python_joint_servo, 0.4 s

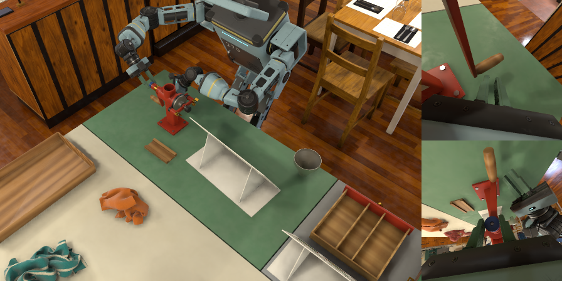R joints 116 41 -83 73 -50 73 117, 604 -156 190, -4 74 -67, -100 -2 4, 31. L joints 96 8 -82 97 -142 63 47, 529 -139 71, 50 -51 -70, -71 -71 1, 13. Torso joints 397. Base. Camera 1479 1058 1501, -47 -44 -76, -68 73 0
right.servo_j([2.024, 0.712, -1.455, 1.274, -0.873, 1.270, 2.043])
right.gripper.move(0.031)
left.servo_j([1.678, 0.144, -1.435, 1.698, -2.480, 1.102, 0.828])
left.gripper.move(0.013)
torso.move(0.397)
base.move(0.000, 0.000, 0.000)

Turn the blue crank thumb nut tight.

right.servo_j([2.008, 0.818, -1.457, 1.475, -0.984, 1.044, 1.958])
right.gripper.move(0.000)
left.servo_j([1.675, 0.143, -1.437, 1.694, -2.481, 1.099, 0.828])
torso.move(0.399)
